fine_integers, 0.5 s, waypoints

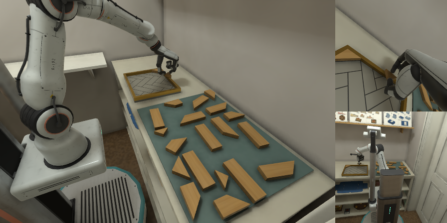R 643 323 911, 0 -2 -100, 100 2 0, 11, tips 24 43 155, 25 88 157, 9 64 89, -14 61 80, -31 60 72. Base. Camera 274 -530 1326, 31 73 -61, 92 -40 0
64267,32258,91094,21874,22304,-210,1135,2432,4338,15510,2473,8792,15723,922,6412,8909,-1426,6105,7952,-3141,5981,7184,0,0,0

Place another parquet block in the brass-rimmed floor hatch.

64390,36348,89680,21012,23275,52,0,2546,5531,15041,2683,7593,15122,924,6414,8899,-1445,6138,7935,-3086,5980,7172,-3,-3,-5
